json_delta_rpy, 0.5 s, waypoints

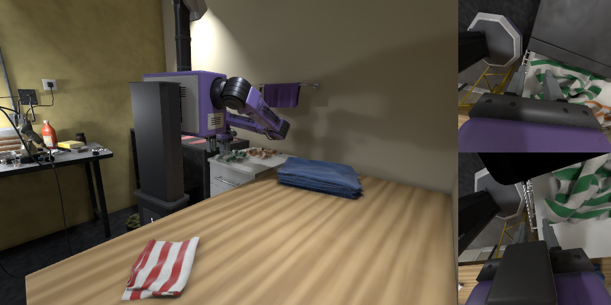R 349 -24 907, 0 0 -100, 99 -16 0, 32. L 388 103 906, 0 1 -100, 100 -8 0, 38. Base. Camera -637 -677 1230, 82 52 -26, 54 -84 1

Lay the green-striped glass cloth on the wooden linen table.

{"right": {"position": {"x": -0.2, "y": -0.7, "z": -49.3}, "rotation": {"roll": -0.1, "pitch": 0.0, "yaw": -0.7}}, "left": {"position": {"x": 0.6, "y": -1.3, "z": -53.7}, "rotation": {"roll": -0.1, "pitch": -0.1, "yaw": -0.1}}}
